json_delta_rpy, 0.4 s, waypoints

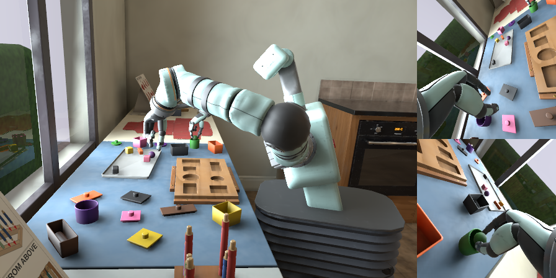R 579 -299 859, 5 6 -100, 63 77 7, 10, tips 13 24 104, 13 55 105, 6 37 57. L 476 357 1001, 0 0 -100, -87 49 0, 13, tips 13 -22 104, 13 -57 105, 5 -37 62. Base. Camera 114 1103 1247, 26 -93 -26, -96 -28 5

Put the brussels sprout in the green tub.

{"right": {"position": {"x": 0.2, "y": 0.5, "z": -1.6}, "grip": 0.07, "thumb": {"thumb_x": -1.0, "thumb_y": 2.0, "thumb_z": 0.0}, "index": {"index_x": 0.5, "index_y": -2.6, "index_z": -0.4}, "middle": {"middle_x": -0.1, "middle_y": 0.1, "middle_z": 0.6}}, "left": {"position": {"x": -0.2, "y": 0.1, "z": 0.1}, "rotation": {"roll": -0.1, "pitch": 0.0, "yaw": 0.0}, "thumb": {"thumb_x": 0.1, "thumb_y": -0.3, "thumb_z": 0.0}, "index": {"index_x": -0.1, "index_y": 0.9, "index_z": 0.0}, "middle": {"middle_x": 0.0, "middle_y": -0.1, "middle_z": 0.0}}, "base": {"forward": 0.0, "left": 0.1, "turn_left": 0.0}}
